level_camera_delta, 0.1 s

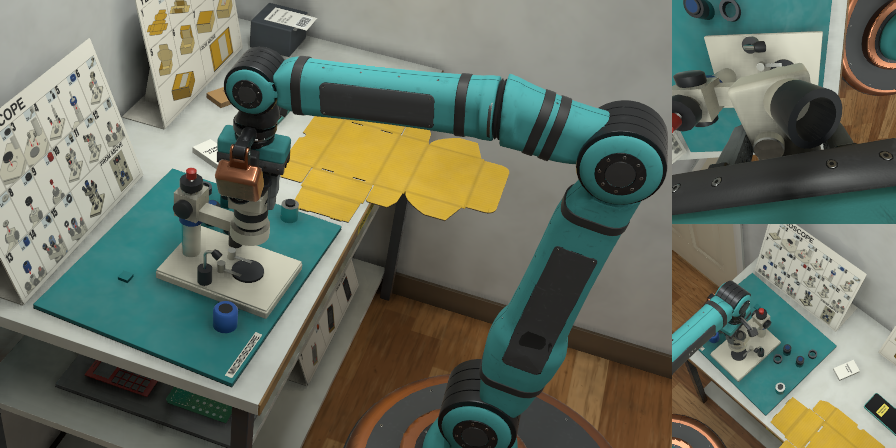R -47 959 1261, 0 100 0, 98 0 -20, 57. Camera 1158, 6 62 78, 100 -10 0

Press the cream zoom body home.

R500500500500498500490
